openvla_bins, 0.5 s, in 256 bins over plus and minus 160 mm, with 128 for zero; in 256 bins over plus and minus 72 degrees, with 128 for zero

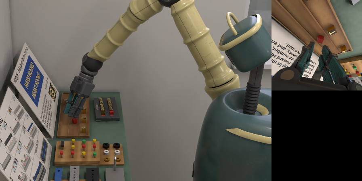R -272 90 1916, -39 91 10, 66 36 -66, 24. Base. Camera 997, 5 -90 -43

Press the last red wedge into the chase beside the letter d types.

128 133 130 128 128 128 55 128 128 128
